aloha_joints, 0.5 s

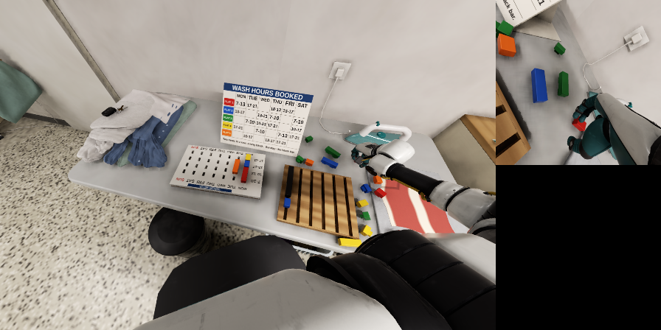R joints -25 74 85 42 -28 25, 373 -667 807, -4 -27 -96, 99 -17 0, 34, tips 15 22 124, 24 71 126, 6 71 125, -10 40 66, -21 39 60. Torso joints 329. Base. Head -17 52. Camera 85 -28 1419, 55 -18 -81, -30 -95 1
[-0.441, 1.297, 1.482, 0.736, -0.482, 0.443, 0.35, 0.015, 0.022, 0.124, 0.024, 0.071, 0.126, 0.006, 0.071, 0.125, -0.010, 0.040, 0.066, -0.021, 0.039, 0.060, 0.329, 0.000, 0.000, 0.000, -0.302, 0.901]

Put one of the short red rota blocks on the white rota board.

[0.006, 1.069, 1.215, 0.916, -0.692, -0.129, 0.35, 0.015, 0.022, 0.124, 0.024, 0.071, 0.126, 0.006, 0.071, 0.125, -0.010, 0.040, 0.066, -0.021, 0.039, 0.060, 0.328, 0.000, 0.000, 0.000, -0.300, 0.899]
